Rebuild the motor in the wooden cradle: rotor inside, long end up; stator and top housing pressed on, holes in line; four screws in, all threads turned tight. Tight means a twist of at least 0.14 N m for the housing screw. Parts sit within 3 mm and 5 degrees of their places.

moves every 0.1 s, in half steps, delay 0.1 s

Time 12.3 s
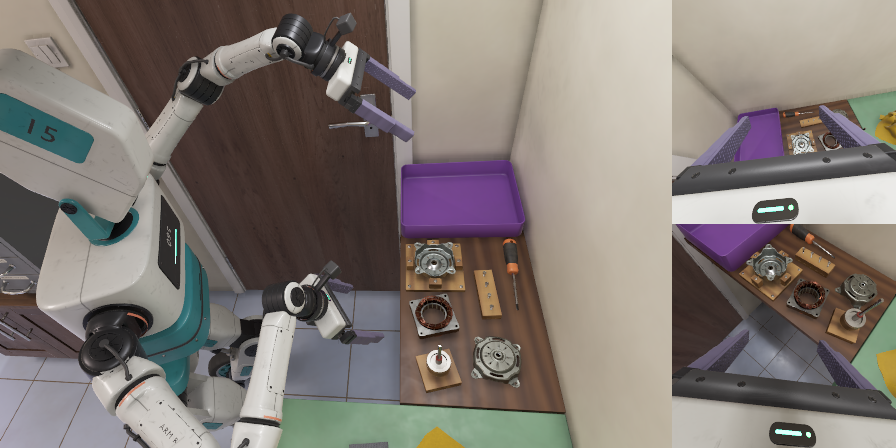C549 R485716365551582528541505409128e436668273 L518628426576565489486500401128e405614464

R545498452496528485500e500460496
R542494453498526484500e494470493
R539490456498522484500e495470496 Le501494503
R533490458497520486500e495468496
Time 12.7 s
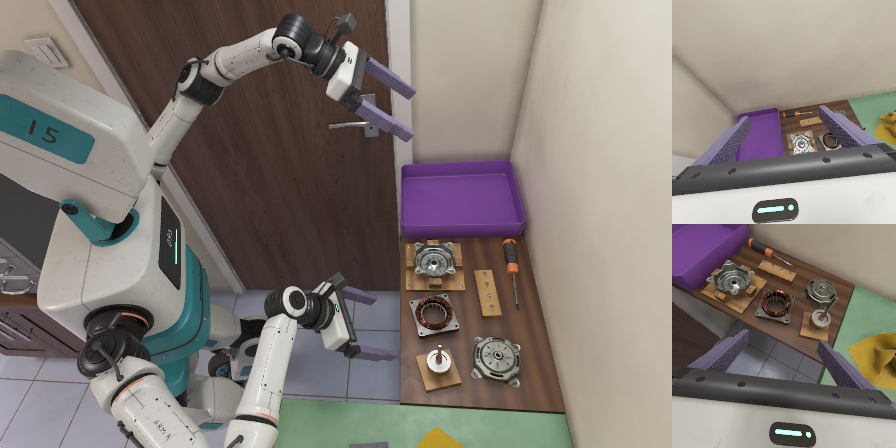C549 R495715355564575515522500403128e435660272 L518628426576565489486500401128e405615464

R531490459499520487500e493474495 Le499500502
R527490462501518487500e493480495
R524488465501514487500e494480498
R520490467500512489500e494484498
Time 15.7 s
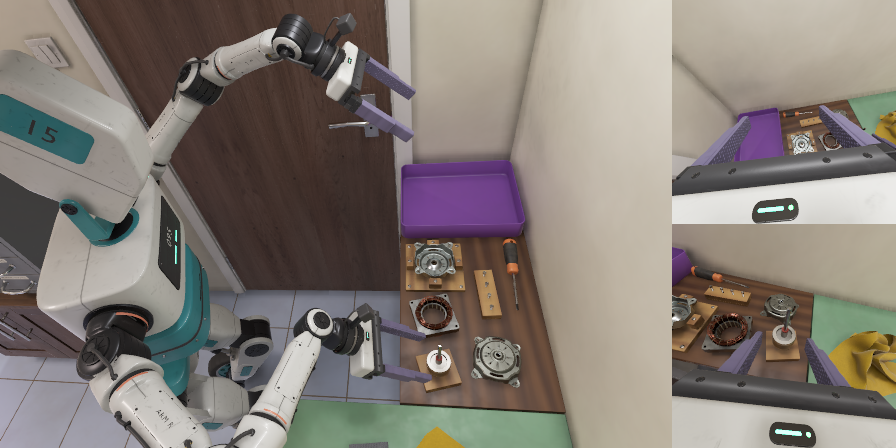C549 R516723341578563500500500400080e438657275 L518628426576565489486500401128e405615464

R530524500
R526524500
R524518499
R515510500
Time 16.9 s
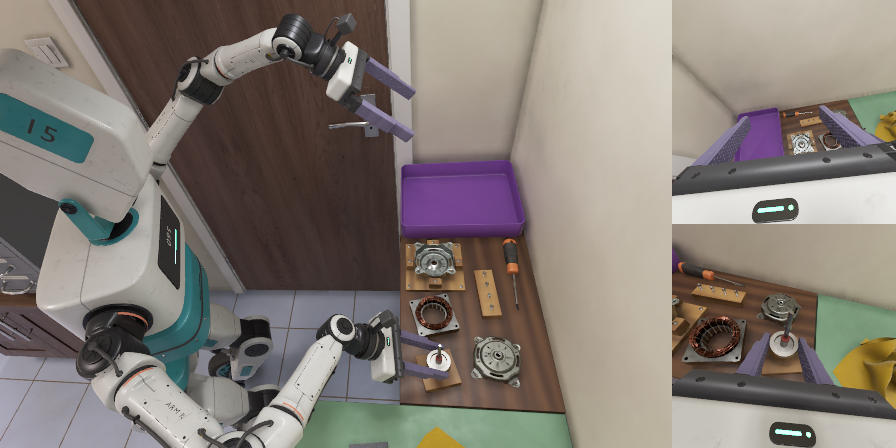C549 R523729341578563500500500400051e441659278 L518628426576565489486500401128e405615464

R500500500500500500490
R500500500500500500490
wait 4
R500484500
R500468500
R501458507501498498500
R501462518501496498500
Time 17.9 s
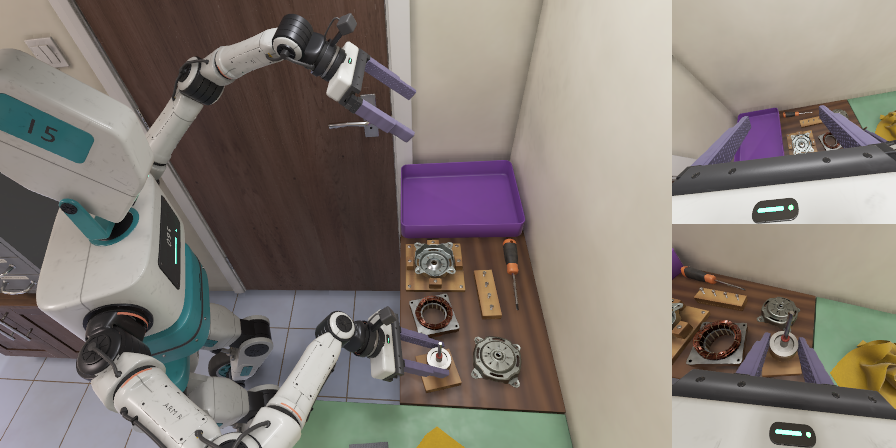C549 R523724341578563501501500400051e440657277 L518628426576565489486500401128e405615464

R505470544500492500500e516484524
R510480569498488499500e527482540
R512484588498486499500e533488551
R513484597500484500500e533494555
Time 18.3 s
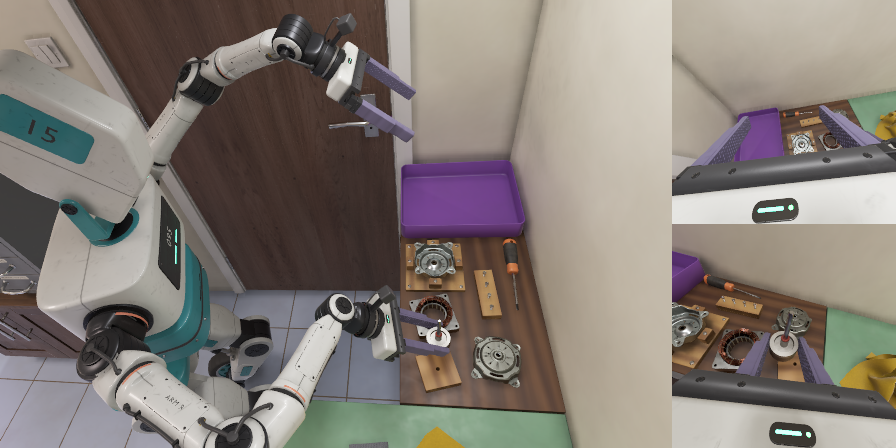C549 R525719355578563506509500400051e445654285 L518628427576565489486500401128e405615464

R513484601501482498500e531494559
R513488601501482498500e528492562
R513490601500482500500
R513492601502482501500
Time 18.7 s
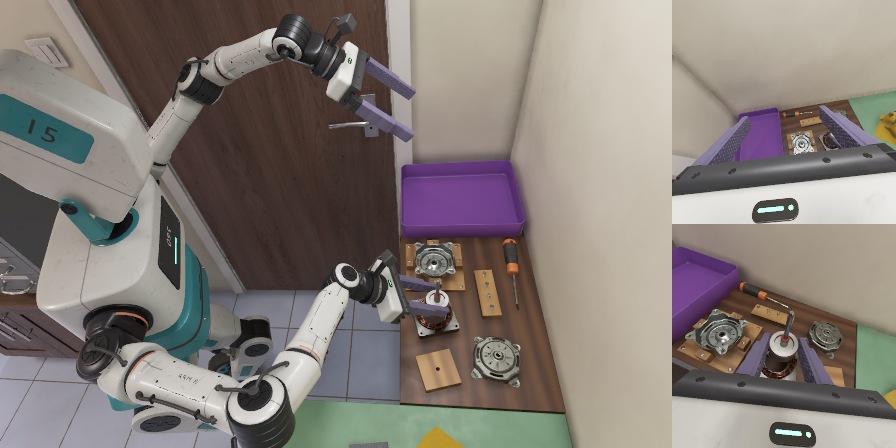C549 R528717378576563517522499402051e451653299 L518628427576565489486500401128e405615464

R513494601503482499500
R513498601501482498500e517500568
R512498599500482500500
R512500594501484498500
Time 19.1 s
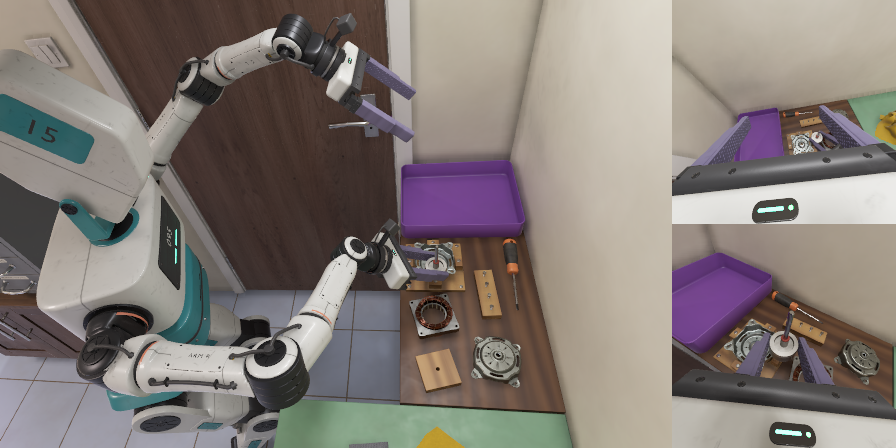C549 R530716400573563527535500406051e454653315 L518628426576565489486500401128e405615464

R509514576501486498500
R507526551501490498500
R502528525
R499526506
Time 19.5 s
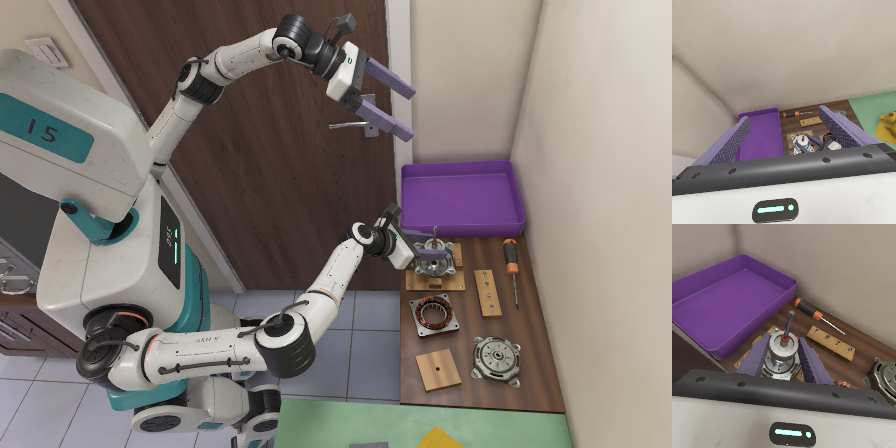C549 R531721413571562532541500409051e455658324 L518628427576565489486500401128e405615464

R501516498500500500500
hold
R500500500
hold
hold
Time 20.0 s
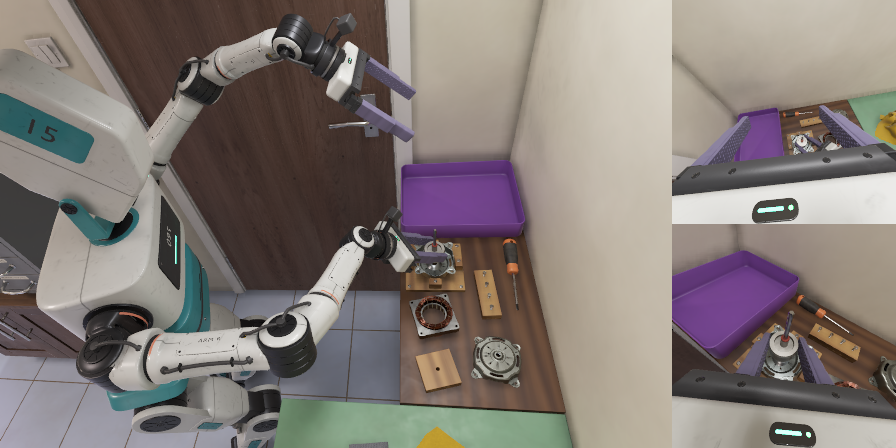C549 R531723413571562532541500409051e455659325 L518628426576565489486500401128e405615464

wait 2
R501502498
R501506498499500502500
R501508498
R500508500
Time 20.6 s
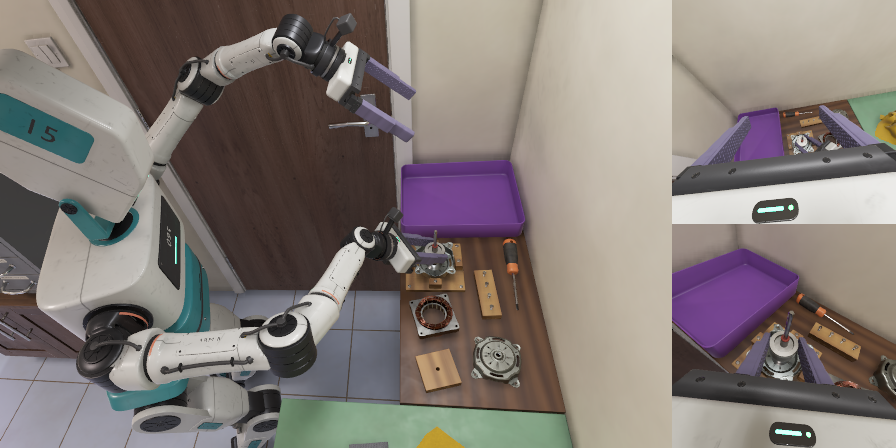C549 R532725412571563532541500409051e455660325 L518628426576565489486500401128e405615464

R498508499
R498508499
R500508500
R500508500
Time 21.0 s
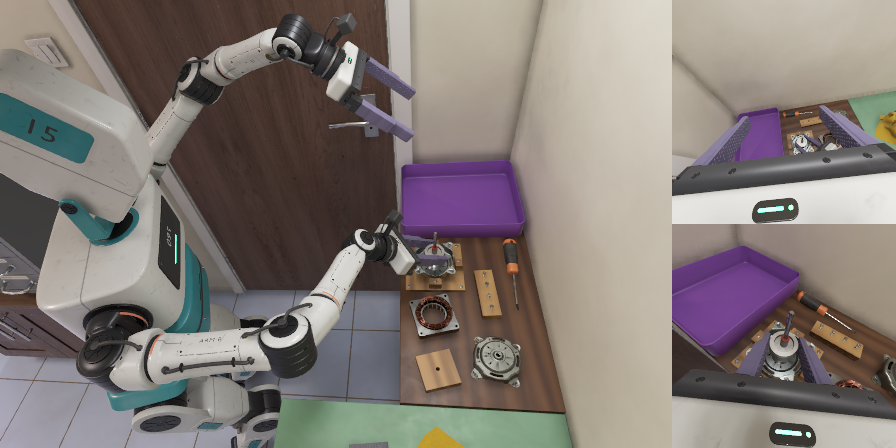C549 R532727412571563532541500409051e455661325 L518628427576565489486500401128e405615464

R500506500
R500506500
R500508500
Re501494503
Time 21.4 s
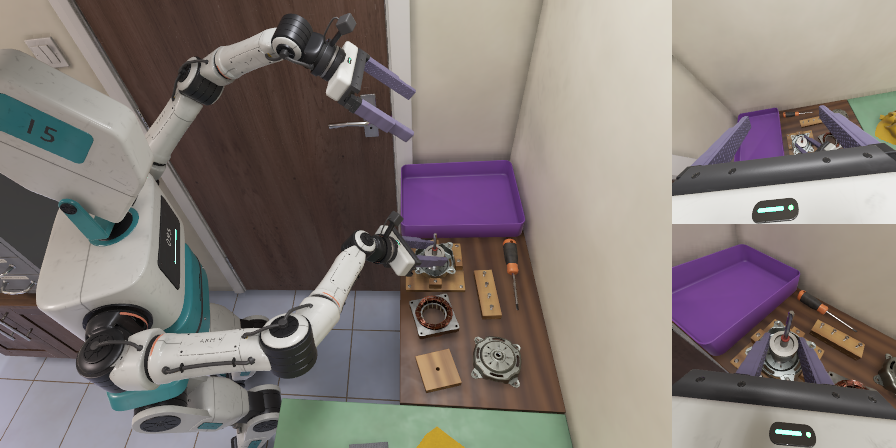C549 R532727412571563532541500409051e455662325 L518628426576565489486500401128e405615464

R500500500e500502500
Re501504498
hold
hold
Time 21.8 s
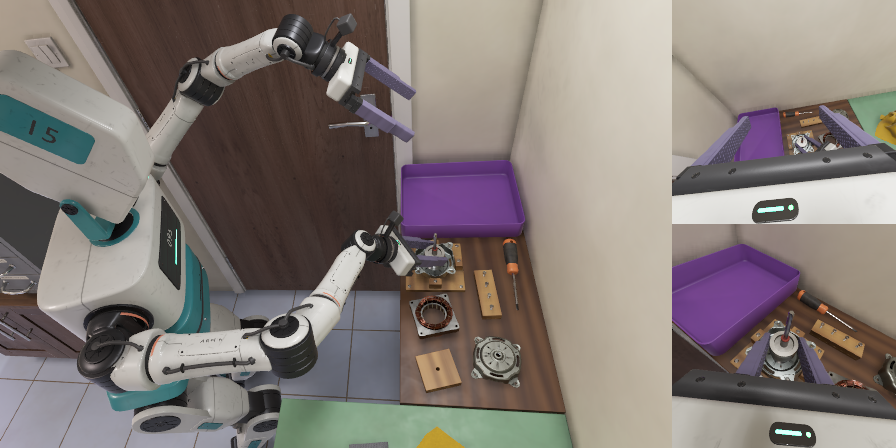C549 R532727412571563532541500409051e455662325 L518628426576565489486500401128e405615464

hold
hold
R500502500500500500529
hold
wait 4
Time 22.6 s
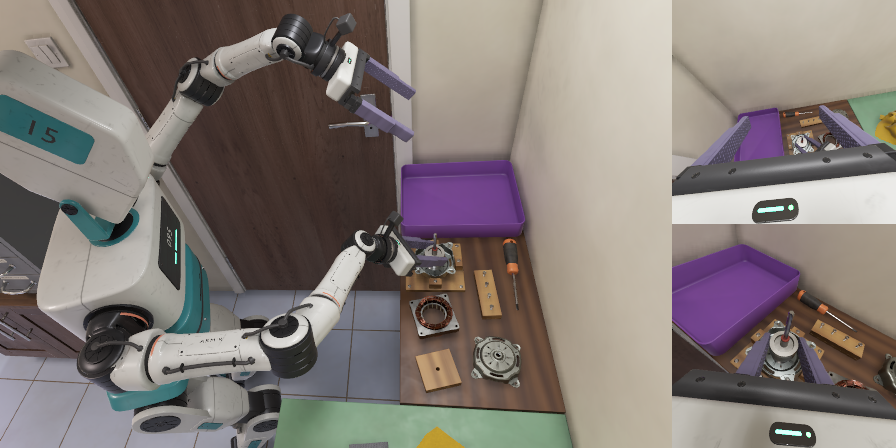C549 R531728412571563532541500409063e455662325 L518628426576565489486500401128e405615464

hold
hold
R500498500
R491488496
R480476491500500500540
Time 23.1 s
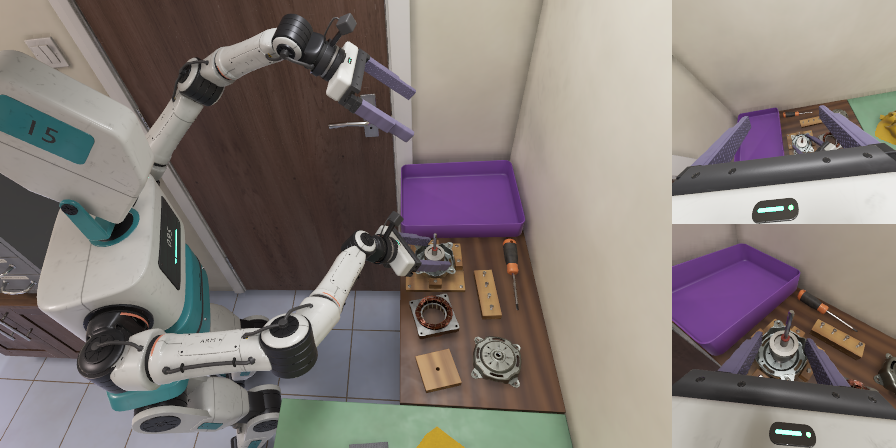C549 R531727412571563532541500409080e455661324 L518628427576565489486500401128e405615464

R471472477500502500540
R463476460499506502540
R461486440500512500540
R459498424500516500527
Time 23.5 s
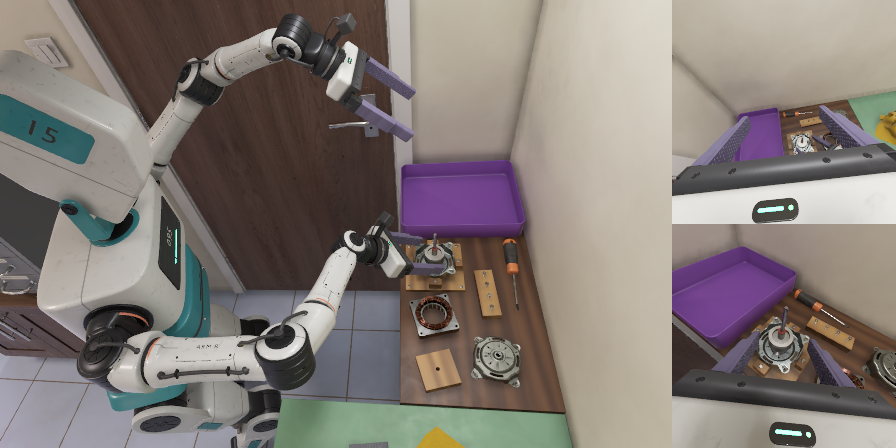C549 R524722405572563530539500408111e455658315 L518628427576565489486500401128e405615464

R458504415500518500500e488492441
R460504411500518500500
R457504412500518500500
R460508411500520500500
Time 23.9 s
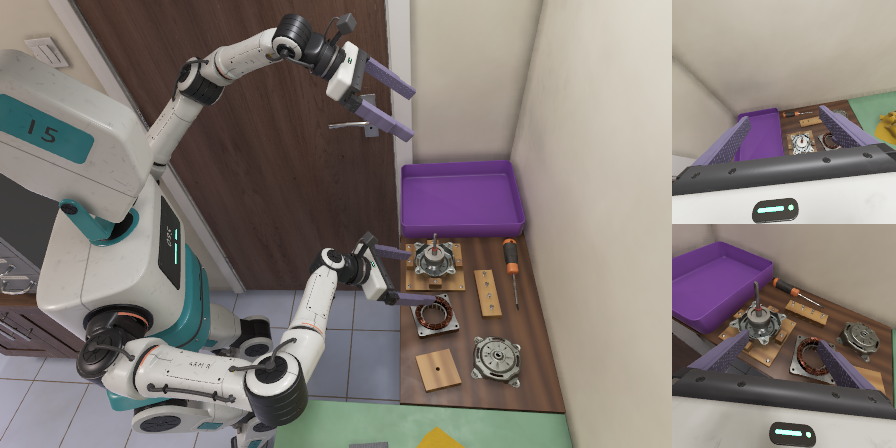C549 R516722387575562521526500404128e452657300 L518628427576565489486500401128e405615464

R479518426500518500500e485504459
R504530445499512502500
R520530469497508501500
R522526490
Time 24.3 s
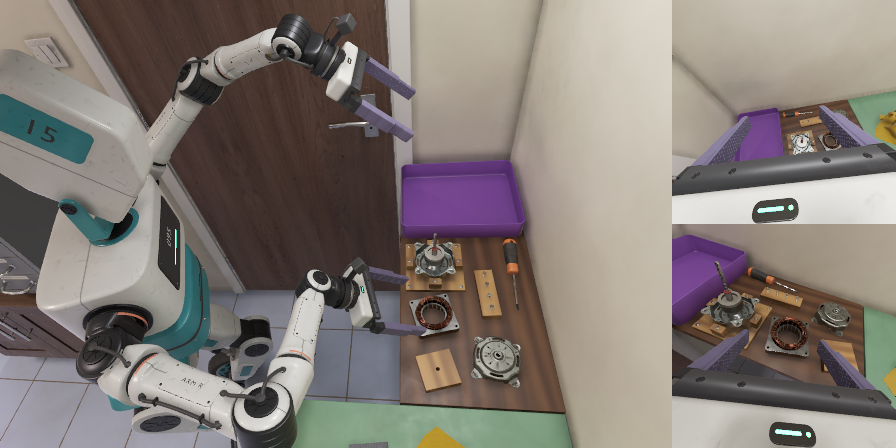C549 R513726372577563513516500401128e449659294 L518628426576565489486500401128e405615464

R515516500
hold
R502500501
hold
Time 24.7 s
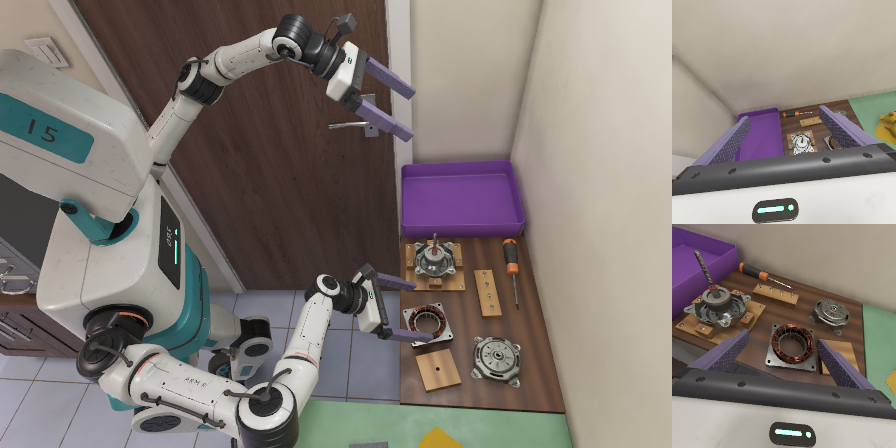C549 R516729372577563511515500401128e450660295 L518628426576565489486500401128e405615464

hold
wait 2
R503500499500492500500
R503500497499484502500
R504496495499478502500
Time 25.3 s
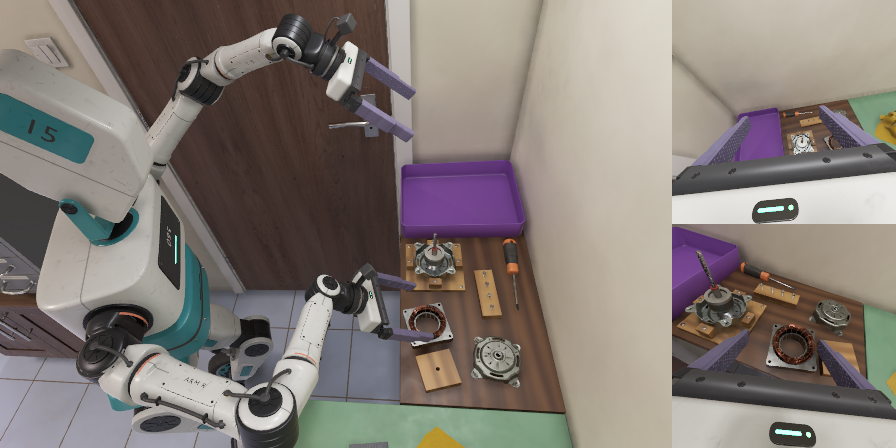C549 R516729372576563514519499402128e449660293 L518628427576565489486500401128e405615464

R504494495497472501500
R504496495497466503500e479482463
R505498493497464503500
R505496493497466503500
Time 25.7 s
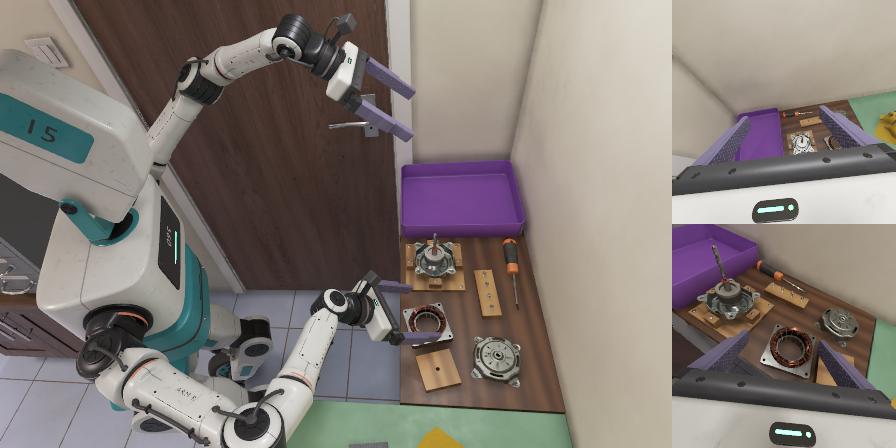C549 R517728371570565530540498409128e445657285 L518628426576565489486500401128e405615464

R502498494497466503500
R503498493497464503500
R503500493497466503500e489476489
R502498494497470503500e494476498
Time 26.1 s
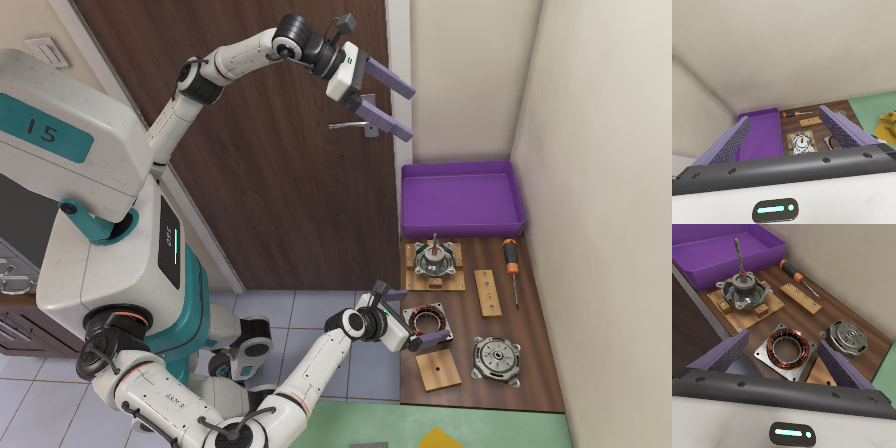C549 R518728369559567545563497423128e442652281 L518628426576565489486500401128e405615464

R501500494497472503500e498478504
R504498495497474501500
R504500495497476501500
R502500496497474501500
